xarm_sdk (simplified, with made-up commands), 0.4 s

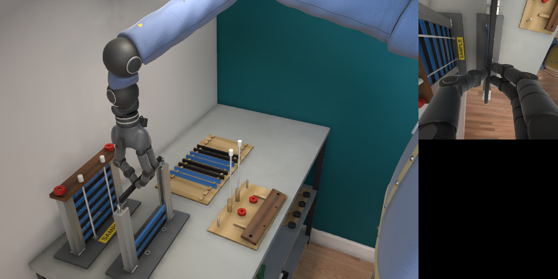R 798 8 282, -1 0 -100, -100 -9 1, 3, tips 0 -13 176, 15 13 177, -15 13 177. Base. Camera 217 637 907, 41 -75 -52, -88 -47 -2
arm.set_servo_cartesian([797.6, 7.6, 282.2, 179.3, -0.1, -84.7])
arm.set_gripper_position(17)
arm.move_thumb(0.0, -12.6, 175.9)
arm.move_index(15.2, 13.2, 176.8)
arm.move_middle(-15.2, 12.7, 177.5)
base.move(0.0, 0.0, 0.0)

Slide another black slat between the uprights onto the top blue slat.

arm.set_servo_cartesian([797.1, 7.6, 268.5, 179.2, 0.0, -84.8])
arm.set_gripper_position(0)
arm.move_thumb(0.0, 2.5, 168.7)
arm.move_index(15.2, 2.7, 172.5)
arm.move_middle(-15.2, -0.5, 172.7)
